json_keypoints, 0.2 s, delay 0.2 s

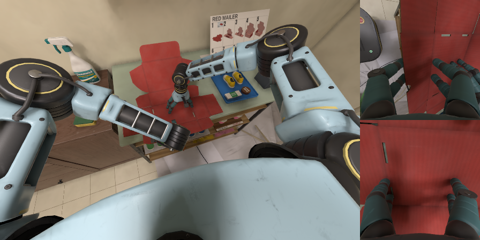R 489 -113 14, 1 0 -100, -4 100 0, 112, tips 19 -67 131, 19 67 131, -19 67 131, -19 -67 131. L 341 -24 27, 45 -2 -89, 89 -1 45, 49, tips 19 32 131, 19 -33 131, -19 -33 131, -19 32 131. Base. Head -17 61. Camera 114 22 570, 46 -17 -87, -30 -95 3
{"right": {"points": [488.4, -112.9, 134.2, 491.8, -178.8, 14.3, 486.6, -47.2, 14.2], "thumb": [18.6, -66.7, 131.2], "index": [18.6, 66.7, 130.5], "middle": [-18.6, 66.8, 130.9], "ring": [-18.6, -66.7, 131.0]}, "left": {"points": [286.5, -21.4, 134.3, 371.4, -24.4, 42.8, 310.2, -24.0, 11.8], "thumb": [18.6, 31.8, 130.8], "index": [18.6, -33.0, 131.1], "middle": [-18.6, -33.4, 131.3], "ring": [-18.6, 31.6, 131.0]}, "base": [0.0, 0.0, 0.000], "head": [-0.305, 1.071]}

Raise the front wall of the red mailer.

{"right": {"points": [488.5, -113.8, 125.9, 491.1, -175.0, 6.0, 485.9, -52.9, 5.8], "thumb": [18.6, -62.7, 132.2], "index": [18.6, 64.7, 131.5], "middle": [-18.6, 63.8, 131.9], "ring": [-18.6, -62.9, 132.6]}, "left": {"points": [352.1, 6.6, 180.4, 404.9, -8.8, 69.0, 341.6, -8.6, 57.5], "thumb": [18.6, 30.4, 131.5], "index": [18.6, -30.2, 131.0], "middle": [-18.6, -29.6, 131.3], "ring": [-18.6, 30.6, 130.7]}, "base": [-0.1, -0.1, 0.000], "head": [-0.302, 1.069]}
